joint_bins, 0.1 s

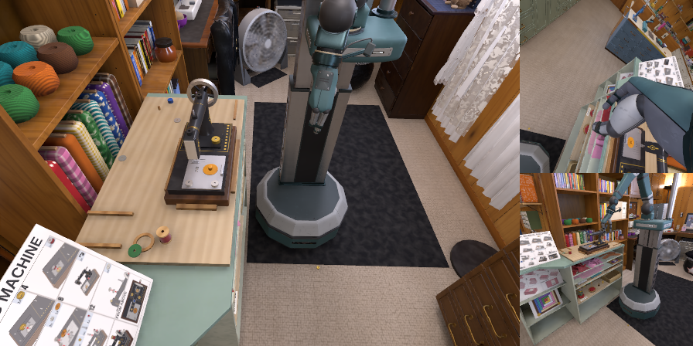R joints 18 16 126 14 -1, 487 -126 1157, -21 6 -98, 93 -29 -22, 19, tips 15 23 125, 15 71 126, 7 43 74. Torso joints 837. Base. Camera 1054 -281 1606, -66 1 -75, 0 100 2

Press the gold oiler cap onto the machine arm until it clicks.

118 129 126 133 129 49 128 128 128 128 128 128 128 128 128 128 128 128 128
